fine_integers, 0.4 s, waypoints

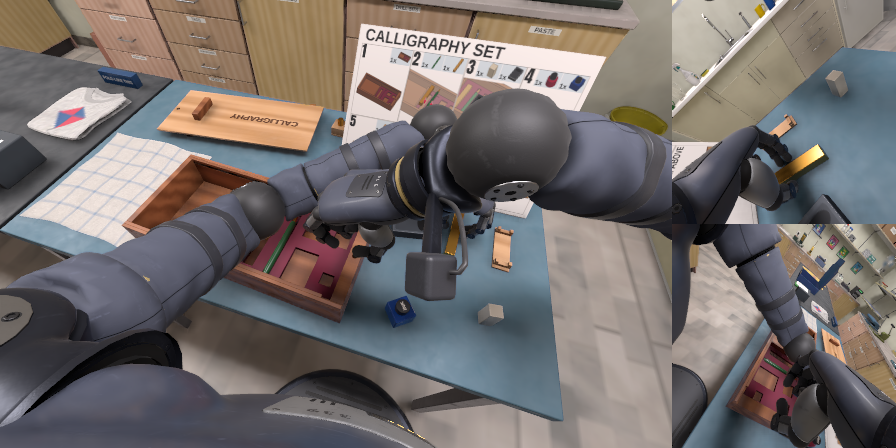R 300 60 182, 0 0 -100, 14 99 0, 8, tips 17 30 106, 18 63 108, 6 43 74, -10 40 66, -21 39 60. L 499 -121 27, 0 0 -100, 11 99 0, 27, tips 15 -26 124, 23 -67 125, 6 -68 125, -10 -40 66, -22 -39 59. Base. Head 16 56. Camera 119 20 511, 54 16 -82, 28 -96 0
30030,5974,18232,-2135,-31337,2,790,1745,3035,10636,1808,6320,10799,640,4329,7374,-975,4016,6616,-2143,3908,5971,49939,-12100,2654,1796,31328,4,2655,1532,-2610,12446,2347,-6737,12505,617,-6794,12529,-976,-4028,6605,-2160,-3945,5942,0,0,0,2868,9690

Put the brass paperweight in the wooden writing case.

30008,5980,18248,-2133,-31337,2,820,1740,3028,10637,1809,6303,10799,639,4335,7381,-976,4017,6631,-2122,3910,5975,49940,-12095,2670,1795,31329,5,129,1636,-4383,11967,2265,-5502,12286,572,-5449,12207,-980,-4035,6529,-2103,-3947,5841,0,0,0,2868,9690
